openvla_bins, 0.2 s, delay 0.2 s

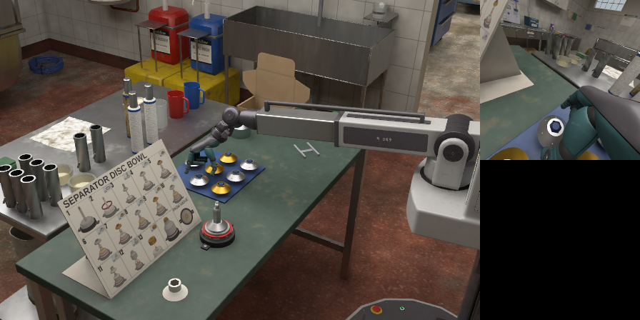R -145 42 1932, -6 99 14, -99 -7 10, 49, tips 15 1 122, 15 94 121, 6 36 87, -8 31 78, -18 32 71. Base. Camera 1077, 1 -86 -51

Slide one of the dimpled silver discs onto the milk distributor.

128 135 131 128 128 128 135 128 128 128 128 128 128 128 128 128 128 128 128 128 128 128 128 128 128
